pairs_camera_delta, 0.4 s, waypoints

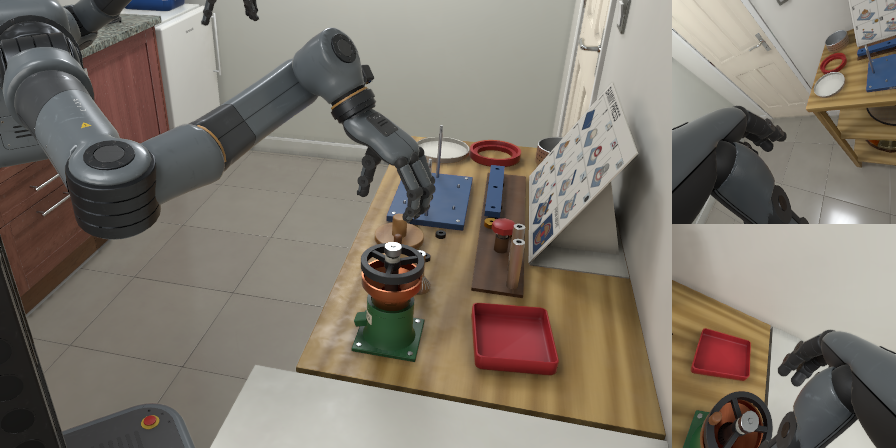R 87 -39 947, 2 86 50, 81 28 -51, 81, tips 17 -8 123, 27 89 125, 6 89 124, -16 89 121. L -250 -488 1503, 1 87 50, -88 24 -40, 96, tips 17 13 122, 29 -106 123, 6 -107 125, -18 -107 121. Camera 705, -1 -87 -50

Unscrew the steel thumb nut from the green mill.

R: position x=+0 y=+11 z=+5 rotation rx=+0.1 ry=+12.9 rz=+7.4 grip=-31 thumb thumb_x=+0 thumb_y=+18 thumb_z=+1 index index_x=-1 index_y=-14 index_z=+0 middle middle_x=+0 middle_y=-13 middle_z=+0 ring ring_x=+1 ring_y=-13 ring_z=+0 | L: position x=+0 y=+0 z=+0
